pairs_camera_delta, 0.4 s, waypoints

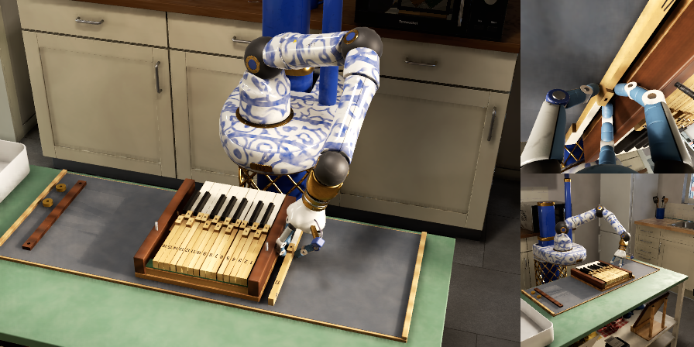R 69 173 1848, -33 73 60, -90 -44 3, 27, tips 0 -22 146, 18 11 147, -18 11 146. Base. Camera 1197, 1 -83 -55

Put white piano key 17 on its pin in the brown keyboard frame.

position x=+0 y=+1 z=+0 rotation rx=+0.0 ry=+0.0 rz=+0.0 grip=-13 thumb thumb_x=+0 thumb_y=+7 thumb_z=+0 index index_x=-4 index_y=-3 index_z=+0 middle middle_x=+5 middle_y=-3 middle_z=+0 | base forward=+0 left=+0 turn_left=+0.0
